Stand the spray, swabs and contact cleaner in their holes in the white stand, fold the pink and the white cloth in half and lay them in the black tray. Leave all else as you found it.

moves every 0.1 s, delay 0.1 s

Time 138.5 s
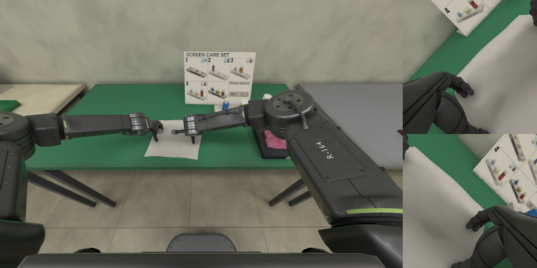C548 R493628363500600501508499600060t512503604i520573605m505578605r492534556l482533550e555551315 L446628367500600501492501400061t512499604i520428605m505423605r492466555l482467550e398550295 E500549

L500504499i500505500
Rt500507500
Rt500502501i500499500
Rt501509500i500496500m500496500r500500499
R500504500t501516500i499493500m500492500r500500497l500500498 L500503499t500496501i500501500m500501501
Rt501522498i499490499m500490499l501500498 Lt500489501i499504500m500505501r500500499
R501503500 L500504499t501482500i499508500m500508500r500500497l500500498
Rt502521497i500490499m500493499r500500498l501500498 Lt501478499i499509500m500511500
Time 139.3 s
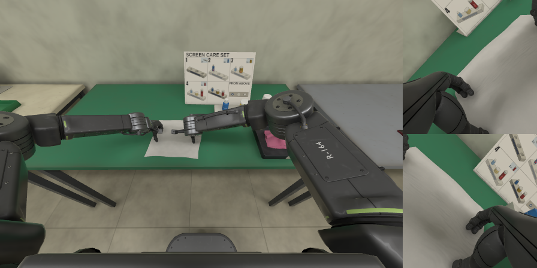C548 R492628363500600500508500600048t512509604i519568605m505570604r492534553l482533548e554551315 L446628367500600501492501400059t512498604i520430605m505423605r492466555l482467550e398550295 E500549

Rt502520497i500491500m500494500r500500498 Lt501479498i500507499m500510499l501500498
R501504502t502517497i500492500m500493500r500500498l500500498 Lt501479498i500507499m500509499r500500498l501500498
Rt501512497i499492499m500493499r500500498l500500498 L500504501t502479497i500507499m500509499r500500498
Rt500508498i499491498m500493499r500500498 Lt502479497i500506499r500500498l500500498
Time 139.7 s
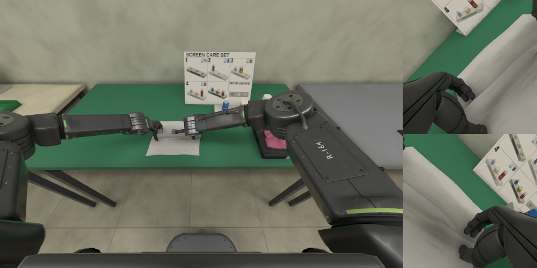C548 R493629364500600501508499600019t514530601i520560605m505562604r492534551l483533546e554551315 L446628367500600500492500400043t512492604i519439604m505433604r492466552l483467547e398550295 E500549

Rt500506499i499490498m500494499r500500498l500500498 Lt502478496i500505499m500506499r500500498l500500498
Rr500500498l500501498 Lt502479496i500505499m500505499r500500498
Rt500503500i499490499m500497500r500501498 Lt502480496i500505499m500505499r500500498l500499498
Rt500503499i499490498m500497500 Li500505500m500504500r500499498
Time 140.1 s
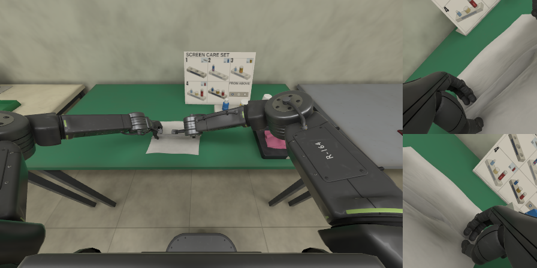C548 R493629364500600501508499600008t514536600i519557604m505555603r492534549l482534544e554551315 L446628367500600500492500400023t512479603i519446603m505441603r492466549l482467545e398550295 E500549

Rt500503499i499489498m500497500l500501499 Lt501488498i499505500m500504500
Rt500503499i499489498m500497500r499501499 Lt500494499i499505500m500504500l500499499
Lt500495499i499505499m500504499r499499499
Rt500503500i499489498m500498500 Lt500495499i500506499m499505499
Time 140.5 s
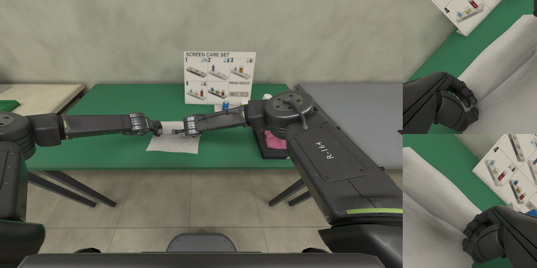C548 R493628364500600502508498600002t514539600i519556605m505552603r492535547l482535543e554551314 L446628367500600501492501400005t514466601i519449604m505446603r492466548l482466543e398550294 E500549

Ri499488497m499497499r500501499 Li500507499r500499499l500499500
Rt500503499 L500502497t500495499m500503500r500499500
R500503496t500504499i499487497m500496499r500501500 Li499508498m500503499
L501501497t500494498i499509498m500504500r500499500
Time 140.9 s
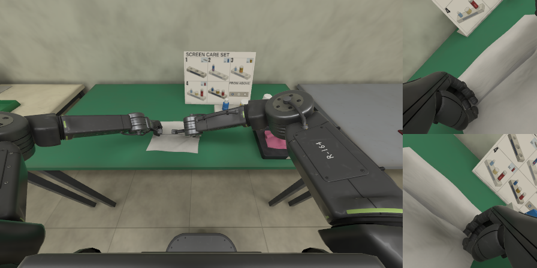C548 R493628364500600502508498600000t514540600i520554605m505551603r491536547l482535543e555551314 L446628367500600502492502400002t514464601i520450604m505449603r492464547l482465543e397550294 E500549

R500501496 L501500497t500493498
Rt500505498i499488497m500495499 Li499510497m500504499
Lt501491497m500505498
R500500497t500506497i498489496 L501499498i498510497
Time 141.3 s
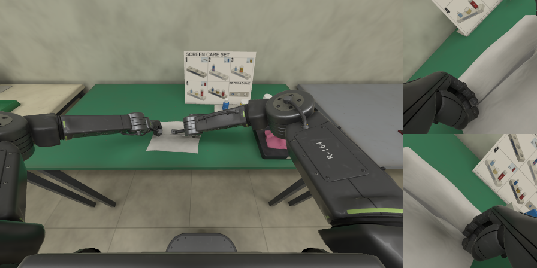C548 R493628363500600501508499600000t514539601i520551606m506551604r491536547l482535543e555551314 L446628366500600501492501400001t514465602i520452605m505451603r492464547l482465543e397550294 E500549

R500498498t500507497i498489496m499494498 L501497499t501491496
R500495498 L501494499
R500492499 L501491499t501490497m500504499
R500489499t500508497 L501488499i498509497
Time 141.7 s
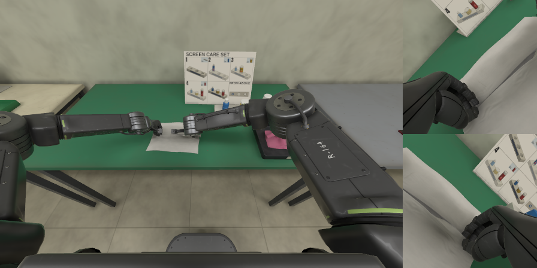C548 R493627363500600501508499600000t514539601i520550606m505551605r491536547l482535543e555550314 L446627366500600501492501400000t514464602i520453605m505452603r492464547l482465543e397549294 E500549

R500487499m500494497 L502486498t501490496m500505499
R501485499 L502485498t501489496i498511497
R501484499i498490497 L501484499t501489495i498511496m499506497
R501486499t501508497 L500486499t501488495i498511496
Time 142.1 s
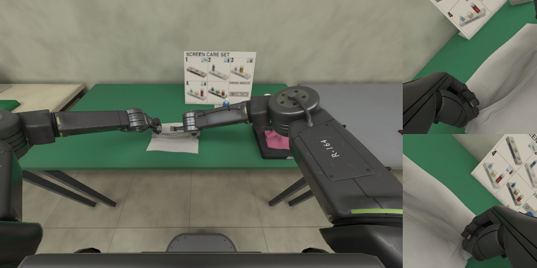C548 R492623363500600500508500600000t514539601i520549605m505546602r491536547l482535543e556548314 L447623366500600501492501400000t514465603i520453606m505453604r492464547l482465543e397547293 E500549

R501491499m500499500 Lt501487495i498511496
Rt501509496i498490496m500499500 L501495499m500505498
R501498499t501510496m500498500
Ri498489496
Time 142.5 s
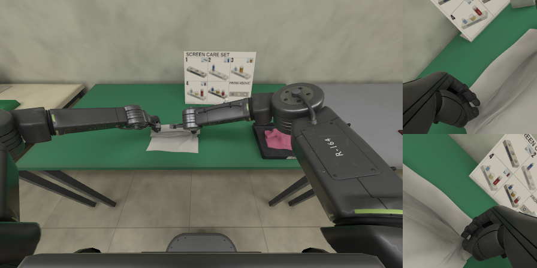C548 R492620363500600500508500600000t513539602i520549606m505545602r491536547l482535543e556546314 L447620366500600501492501400000t513465603i521454606m505453604r492464547l482465543e396546292 E500549

Li496511496m500506498
hold
Rt501510496 Lt502487494
Lt502486494
R501499499 L501499499
R501493499i497488496 L501492499
R501484499 L501484499
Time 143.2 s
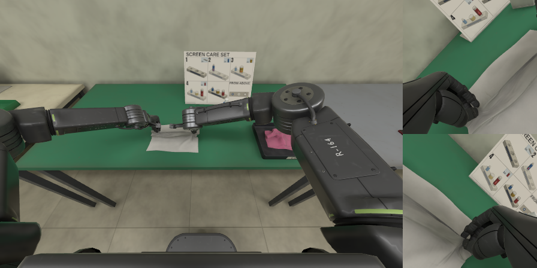C548 R492620363500600500508500600000t513540602i521549606m505545602r491536547l482535543e556546314 L447620366500600501492501400000t512465603i519455606m505454604r492464547l482465543e396546293 E500549

R501472499m500498500e505483498 L500472499
R501463499t502511495m500498499e504479498 L500463499
R501457499e505476497 L500457499
R501454499m500498499e505475496 L501454499
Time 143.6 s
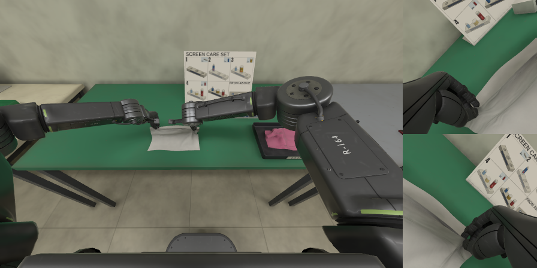C548 R492613363500600501508499600000t512539602i520549606m505544603r491536547l482535543e558542313 L447612366500600501492501400000t512465603i519455606m505454604r492464547l482465543e395542291 E500549

R502453499e506475495 L502453499
R504453500e507477495 L504453500500499500500
R512457502500499500500e514479494 L512456502
R523462505e522482493 L522462505500498500500
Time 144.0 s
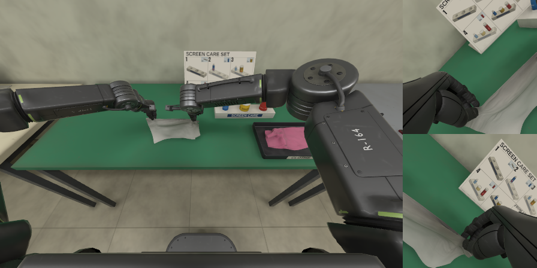C548 R493597363500600501508499600000t512539602i520549606m505544602r491536547l482535543e560533312 L447597366500600501492501400000t512465603i519455606m505454604r492464547l482465543e394535289 E500549

R537472510501498500500e531487492 L536471508500498500500
R547481514501498501500e538493491 L546481511500498500500
R554488517501497500500e542498490 L554487513501498500500
R558491518e543501488 L558490515501498500500
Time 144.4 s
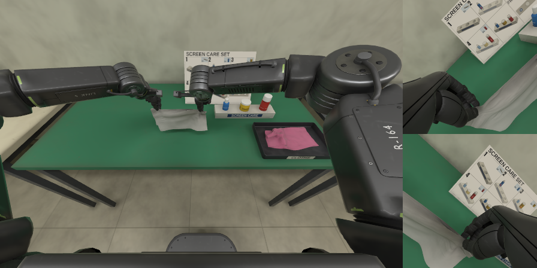C548 R502587366500600501506499600000t512539602i520549606m505544602r491536547l482535543e569527309 L456586369500600501495501400000t512465603i519455606m505454604r492464547l482465543e401530293 E500549

R560491519501498500500e541502487 L560491515501497500500
R560491518501498500500e540503485 L560491514501497500500
R557491517501498500500e535504486 L556491513
R551493515501498500500e529504487 L550492511502498500500
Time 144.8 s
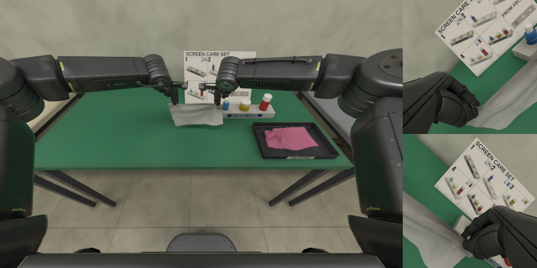C548 R521584373499600502503498600000t512539602i520549606m505544602r491536547l482535543e583528305 L475583374500600501498501400000t512465603i519455606m505454604r492464547l482465543e416527303 E500549

R540494512 L539494509
R529496508501499499500 L528496507
R516497504 L516497504
R507498501
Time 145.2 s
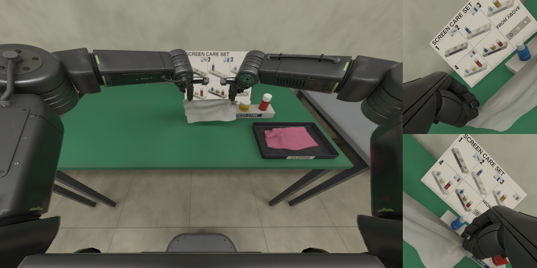C548 R536582377499600503501497600000t512539602i520549606m505544602r491536547l482535543e591529301 L490581378500600502499502400000t512465603i519455606m505454604r492464547l482465543e429527308 E500549

R501498500500500500500
hold
R499499499
hold
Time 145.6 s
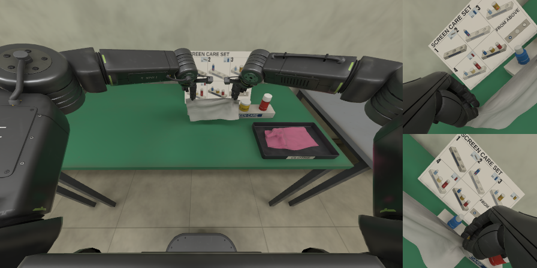C548 R538582378500600503501497600000t512539602i520549606m505544602r491536547l482535543e592529300 L492581379500600503499503400000t512465603i519455606m505454604r492464547l482465543e431527308 E500549

hold
hold
R499500498 L498500498
R498500498
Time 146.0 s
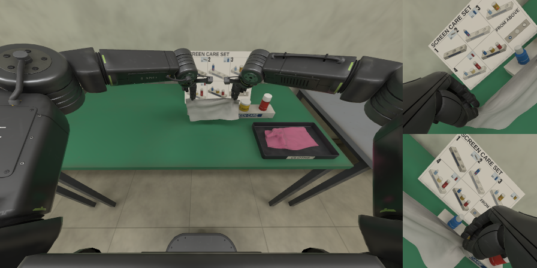C548 R538582378500600503501497600000t512539602i520549606m505544602r491536547l482535543e592529300 L492581379500600503499503400000t512465603i519455606m505454604r492464547l482465543e431527308 E500549

L498499499
L498499499
hold
hold
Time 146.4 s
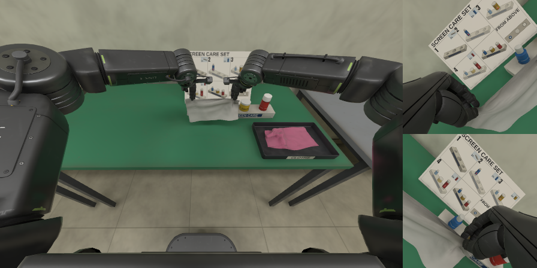C548 R537582378500600503501497600000t512539602i520549606m505544602r491536547l482535543e592529300 L491581379500600503499503400000t512465603i519455606m505454604r492464547l482465543e431527308 E500549

hold
hold
hold
hold
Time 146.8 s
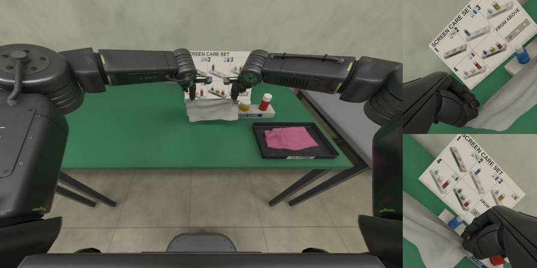C548 R537582378500600503501497600000t512539602i520549606m505544602r491536547l482535543e592529300 L491581379500600503499503400000t512465603i519455606m505454604r492464547l482465543e430527308 E500549

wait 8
B500496500
B500488500
B500477500
B500466500
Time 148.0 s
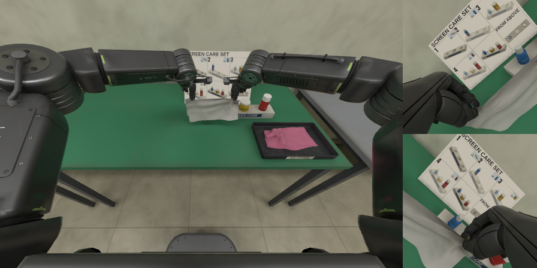C548 R538582378500600503501497600000t512539602i520549606m505544602r491536547l482535543e594529300 L492581379500600503499503400000t512465603i519455606m505454604r492464547l482465543e432527308 E500549

B500456500
B500447500
B500441500
R501499499 B500436500
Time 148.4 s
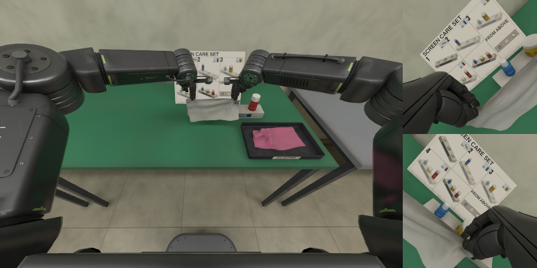C548 R538582378500600503501497600000t512539602i520549606m505544602r491536547l482535543e593529300 L492581379500600503499503400000t512465603i519455606m505454604r492464547l482465543e431527308 E500549

B500434500
B501433500
B501435500
B500438500
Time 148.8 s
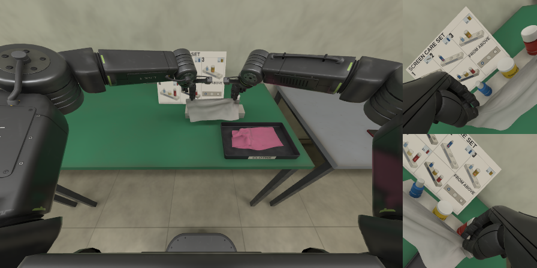C548 R537582378500600503501497600000t512539602i520549606m505544602r491536547l482535543e592529301 L491581379500600503499503400000t512465603i519455606m505454604r492464547l482465543e430527308 E500549

B500443500
B500450500
B500459500
B500469500
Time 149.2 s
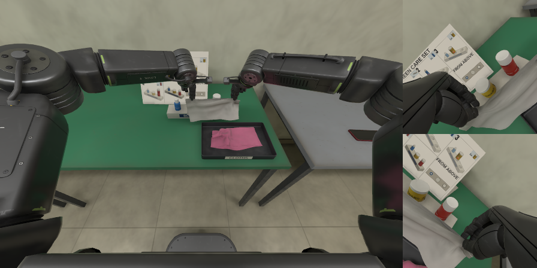C548 R537582378499600503501497600000t512539602i520549606m505544602r491536547l482535543e591529301 L491581379500600503499503400000t512465603i519455606m505454604r492464547l482465543e429527308 E500549

B500480500
B500491500
hold
hold
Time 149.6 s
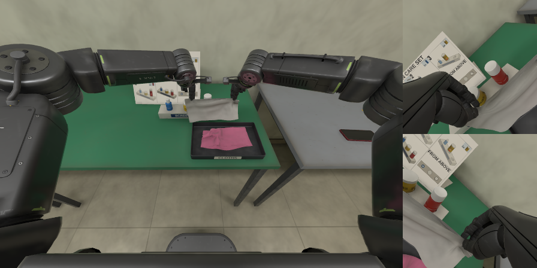C548 R537582378499600503501497600000t512539602i520549606m505544602r491536547l482535543e591529301 L491581379500600503499503400000t512465603i519455606m505454604r492464547l482465543e429527308 E500549

hold
hold
hold
hold
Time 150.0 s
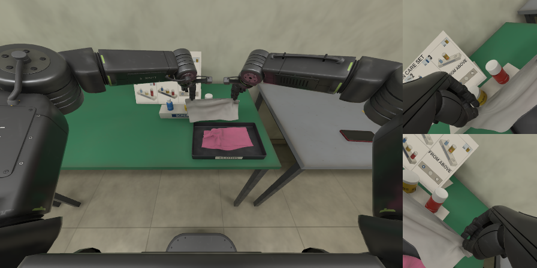C548 R538582378500600503501497600000t512539602i520549606m505544602r491536547l482535543e592529300 L491581379500600503499503400000t512465603i519455606m505454604r492464547l482465543e431527308 E500549

hold
hold
hold
hold
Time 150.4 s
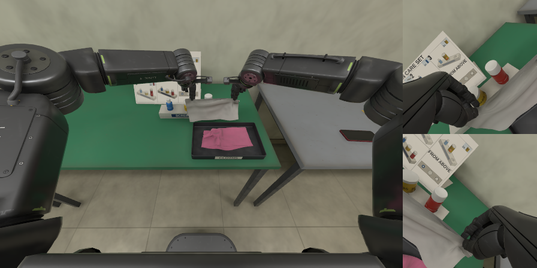C548 R538582378500600503501497600000t512539602i520549606m505544602r491536547l482535543e592529300 L491581379500600503499503400000t512465603i519455606m505454604r492464547l482465543e430527308 E500549

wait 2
R508502498 L508502498
R518506498 L518506497
R532511498 L532511496
R541514497 L541515496
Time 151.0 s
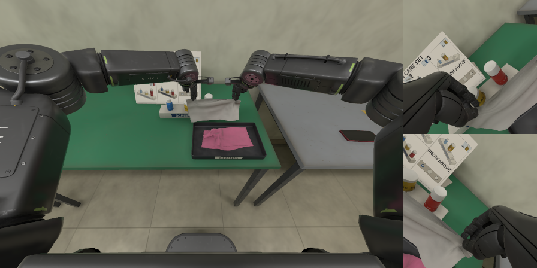C548 R540583378500600503501497600000t512539602i520549606m505544602r491536547l482535543e594530300 L494582378500600503499503400000t512465603i519455606m505454604r492464547l482465543e433527309 E500549

R541518497 L541519496
R535522495500499500500 L534522494500499500500
R521529492e513511492 L521528491
R510533488 L509533487
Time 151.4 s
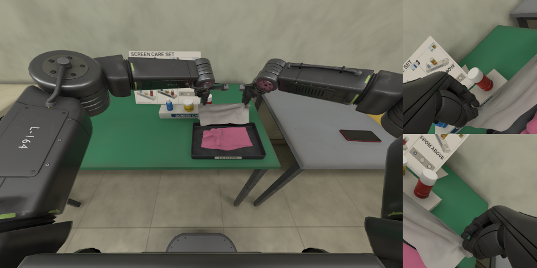C548 R552588377499600503501497600000t512539602i520549606m505544602r491536547l482535543e601534295 L506588377500600503500503400000t512465603i519455606m505454604r492464547l482465543e443531311 E500549

R502535481 L502535481
R499534475 L499534475
R499531471 L499532470
R500530469 L499530469
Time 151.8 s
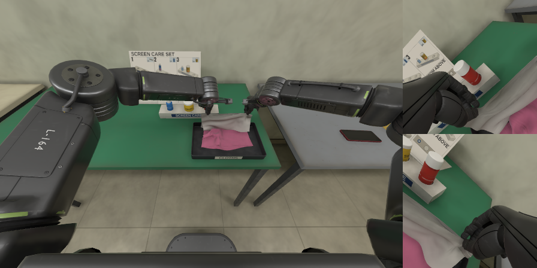C548 R555600372500600503500497600000t512539602i520549606m505544602r491536547l482535543e605538293 L509599372500600503500503400000t512465603i519455606m505454604r492464547l482465543e444535312 E500549

R500528469 L499527469
R499526470 L499526470
R498524472 L499525471
R499523472 L498524472
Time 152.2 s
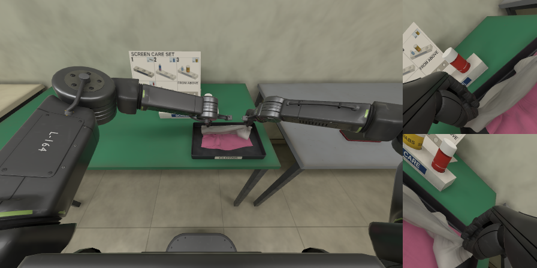C548 R555610362500600503500497600000t512539602i520549606m505544602r491536547l482535543e609542289 L509609362500600503500503400000t512465603i519455606m505454604r492464547l482465543e442538313 E500549

R499523473e506509494 L499522473
R500522473 L499522473
R499520474 L499520475
R499517476 L499517476
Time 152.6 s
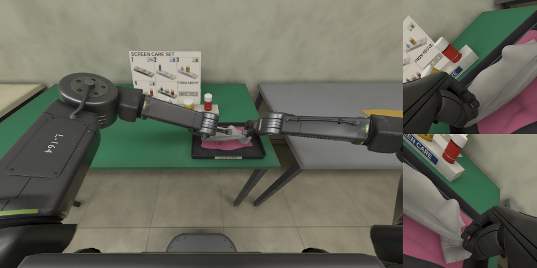C548 R555618354500600503500497600000t512539602i520549606m505544602r491536547l482535543e612546287 L509617354500600503500503400000t512465603i519455606m505454604r492464547l482465543e442541313 E500549

R499514479 L499514479
R499511482 L499511481
R499507487 L498507488
hold
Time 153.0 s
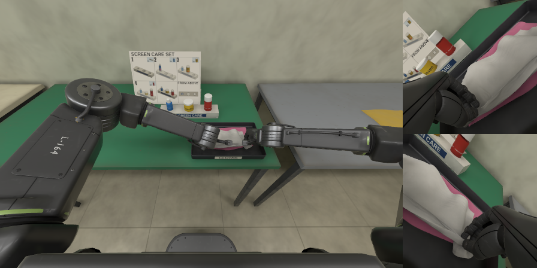C548 R555623347500600503500497600000t512539602i520549606m505544603r491536547l482535543e614549285 L509622346500600503500503400000t512465603i519455606m505454604r492464547l482465543e442544313 E500549

R499501497 L499501497
hold
hold
hold
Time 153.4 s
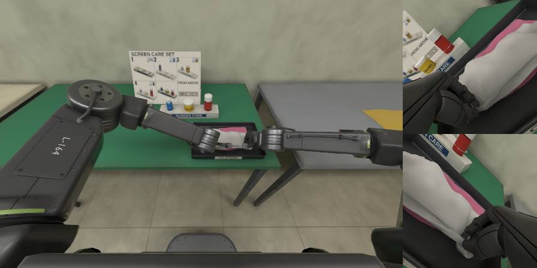C548 R555624345500600503500497600000t512539602i520549606m505544602r491536547l482535543e615550284 L509623345500600503500503400000t512465603i519455606m505454604r492464547l482465543e442545313 E500549

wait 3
R500499499t502508496i498490496m500500499l500500501 Lt502489496i499509497m500504498
R500499498t501496500i500499498m500508501r500500502 L499499498t501501499i500498499m500495500r500501503l500500502
R500499497t500482502i500510499m500515502r500497505l501499504 L499499497t501514501i500487500m500486501r500503505l501503504
R499499496t500477503i500514500m500517503r500498507l501498506 L499499496t500519501i501483499m500484501r500501504l501502506
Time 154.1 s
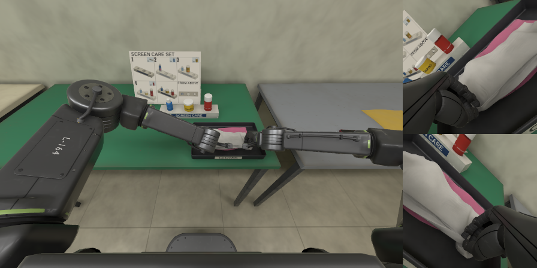C548 R555624345500600503500497600000t513537602i520549605m505548603r491536548l482535543e615550284 L509623345500600503500503400000t512465603i520454606m505452604r492465549l482465544e442545313 E500549

R499499495t500481502i500514500 L499499495t500517502i500485500m500488501r500500502
R499499495i500507500r500500504 L499499495r500500502l500500503
R499499494t500497500i500502500l500500502 L499499494t500503500
R499499493 L499499493r500500502
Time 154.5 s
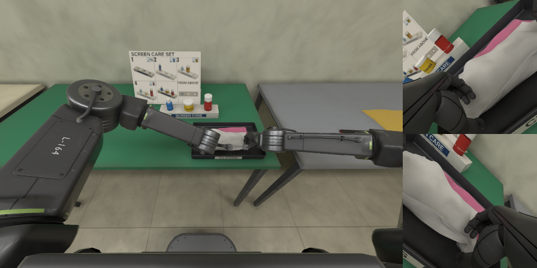C548 R555624344500600503500497600034t513516605i520563605m505562605r492534555l482533549e615550283 L509623343500600503500503400034t512484605i520438605m505438605r492466553l482467549e442544313 E500549

R499499492 L499499493r500500502
R499498493 L499498493
R499492495 L499493495
R499485497 L499486497
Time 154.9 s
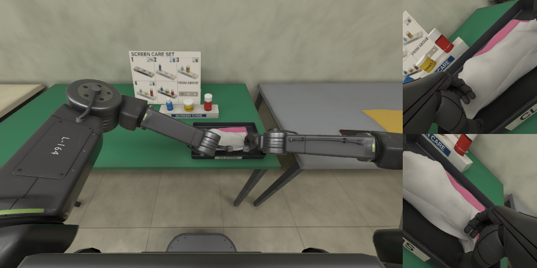C548 R555624341500600503500497600034t513516605i520563605m505563605r492534556l482533550e616550282 L509623341500600503500503400034t513484604i520437605m505437605r492466555l482467550e442544313 E500549

R499479498e502489497 L499480499e498493499
R500475499e502487496 L499475499e497482498
R501468499e503485494 L498468499
R502460499e505483491 L496460499
